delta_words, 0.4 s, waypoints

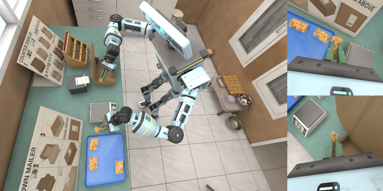R -138 869 598, -30 79 -54, -89 -3 46, 8. L -98 886 225, -63 75 -20, -34 -3 94, 11. Base. Camera 987, 16 87 47, 98 -18 0

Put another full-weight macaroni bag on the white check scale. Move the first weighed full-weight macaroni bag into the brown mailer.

R left 6 down 15 away 88 tipaway 2 ccw 13 tipright 2 open 1 L left 21 down 1 away 103 tipnear 1 cw 24 tipleft 3 close 1 B500500500
